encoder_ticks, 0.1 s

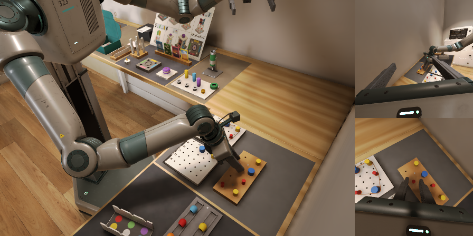R joints 40 22 -42 86 -143 74 9, 745 -133 35, 44 24 -86, 47 -88 0, 36. L joints 41 45 -9 90 115 -75 127, 677 289 404, 33 -92 -19, -94 -33 -4, 128. Torso joints 782. Camera 787 -663 719, -32 67 -67, 92 38 -7
2503,2300,1575,3030,417,2888,2153,36,2514,2562,1941,3067,3354,1200,3495,128,782

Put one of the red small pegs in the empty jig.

2504,2299,1575,3029,417,2889,2153,0,2514,2562,1941,3067,3354,1200,3495,128,782
